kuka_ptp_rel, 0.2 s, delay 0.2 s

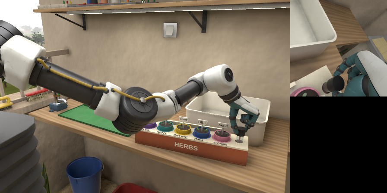R joints 28 54 59 21 -69 44, 425 -741 112, 0 0 -100, 41 -91 0, 13, tips 8 28 123, 21 67 125, 7 45 63, -10 43 56, -22 41 51. Torso joints 402. Base. Camera -373 -646 479, 90 29 -31, 30 -95 -1

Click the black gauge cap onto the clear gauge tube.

GRIP(22.8)
SET_thumb({thumb_x 1.6, thumb_y 0.3, thumb_z 0.2})
SET_index({index_x -3.2, index_y -1.4, index_z -0.4})
SET_middle({middle_x -0.5, middle_y -0.8, middle_z 4.2})
SET_ring({ring_x 0.0, ring_y -2.0, ring_z 2.1})
SET_little({little_x 0.5, little_y -0.1, little_z 1.6})
